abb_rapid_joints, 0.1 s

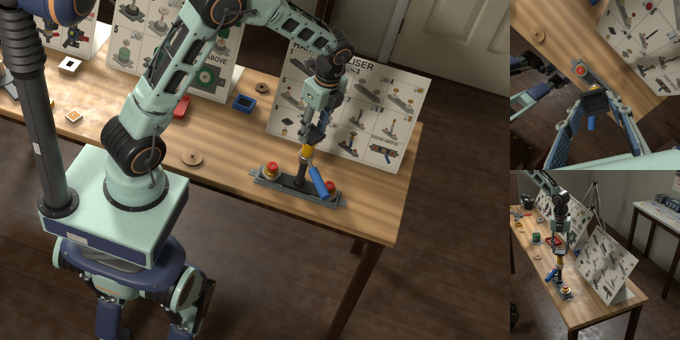R joints 34 26 -12 102 7 53 -109, 380 -332 247, 0 0 -100, 86 -51 0, 53. Torso joints 390. Base. Camera -749 -426 1425, 62 13 -77, 32 -94 11
MoveAbsJ [34.0,26.0,-12.2,102.3,7.0,52.6,-108.8], vmax, fine, tool0;
g_MoveTo 53.0;
Set_torso [390.0];
Set_base [0.0,0.0,0.0];

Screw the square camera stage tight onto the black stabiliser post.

MoveAbsJ [28.1,26.7,-19.7,102.5,11.3,52.8,-84.3], vmax, fine, tool0;
g_MoveTo 43.4;
Set_torso [389.0];
Set_base [-0.1,0.2,0.0];
